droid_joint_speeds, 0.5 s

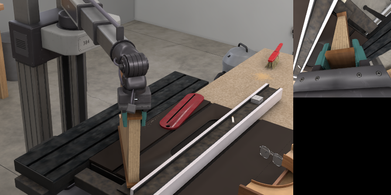R joints 31 167 167 0 -90 14, 679 -381 245, 0 0 -100, -71 -71 0, 44. Torso joints 696. Camera 1441 -1340 955, -53 71 -46, 79 61 2

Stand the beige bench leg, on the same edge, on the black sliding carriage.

[0.19, -0.023, -0.023, 0.00, 0.01, 0.21, 0.64, 0.011]
